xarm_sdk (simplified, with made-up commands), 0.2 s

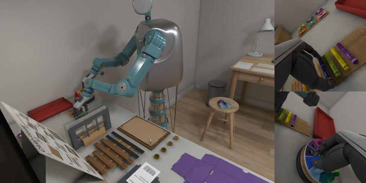R 515 -37 908, 3 -2 -100, 96 28 3, 3, tips 15 38 124, 24 56 125, 6 55 125. L 552 181 839, 4 -5 -100, -74 -67 1, 43, tips 15 -7 125, 15 -87 125, 7 -44 68. Base. Camera 235 1212 1496, -6 -89 -46, -99 11 -8
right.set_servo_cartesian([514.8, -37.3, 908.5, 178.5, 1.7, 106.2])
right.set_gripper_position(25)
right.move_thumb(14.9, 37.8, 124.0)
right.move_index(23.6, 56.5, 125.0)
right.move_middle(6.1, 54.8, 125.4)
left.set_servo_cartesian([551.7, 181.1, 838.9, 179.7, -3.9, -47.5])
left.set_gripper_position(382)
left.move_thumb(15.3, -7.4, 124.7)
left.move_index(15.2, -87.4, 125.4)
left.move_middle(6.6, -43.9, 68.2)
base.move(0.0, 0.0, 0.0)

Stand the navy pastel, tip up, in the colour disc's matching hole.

right.set_servo_cartesian([514.7, -37.4, 912.1, 178.5, 1.7, 106.2])
right.set_gripper_position(24)
right.move_thumb(14.9, 36.8, 124.0)
left.set_servo_cartesian([550.7, 180.0, 859.6, 180.8, -4.1, -48.6])
left.set_gripper_position(251)
left.move_thumb(15.8, -18.8, 124.4)
left.move_index(15.6, -75.3, 125.3)
left.move_middle(6.6, -43.9, 65.7)
base.move(0.0, 0.2, 0.0)
